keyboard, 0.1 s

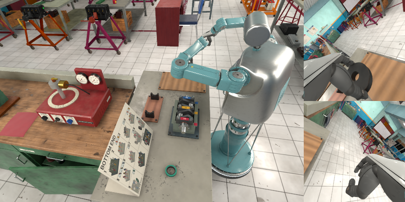R 396 737 1399, 0 100 0, -73 0 68, 13, tips 17 27 107, 17 66 108, 6 44 74. L 195 741 1130, 0 100 0, 87 0 -49, 82, tips 15 1 125, 24 -98 127, 6 -95 125. Base. Camera 938, -5 70 71, 100 7 0

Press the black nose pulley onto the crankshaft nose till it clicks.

L> x15 B -11 24 1.3
